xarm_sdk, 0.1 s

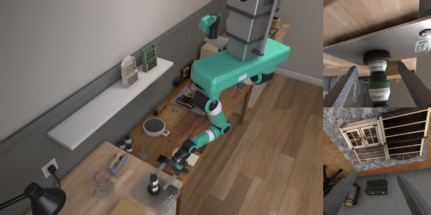R 599 -265 164, 48 -5 -87, 1 100 -5, 80. L -11 471 184, -3 80 -60, -100 -4 0, 80. Base. Camera -696 928 1395, 63 -43 -65, -56 -83 0
right.set_servo_cartesian([599.0, -265.4, 163.7, -176.5, 29.0, -179.0])
right.set_gripper_position(850)
left.set_servo_cartesian([-10.7, 471.5, 183.9, -180.0, 52.9, -87.7])
left.set_gripper_position(847)
base.move(0.0, 0.0, 0.0)

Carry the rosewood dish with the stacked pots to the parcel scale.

right.set_servo_cartesian([599.1, -265.4, 163.8, -176.4, 28.9, -179.0])
left.set_servo_cartesian([-9.8, 438.0, 208.9, -179.9, 55.5, -87.7])
left.set_gripper_position(850)
base.move(0.0, 0.1, 0.0)
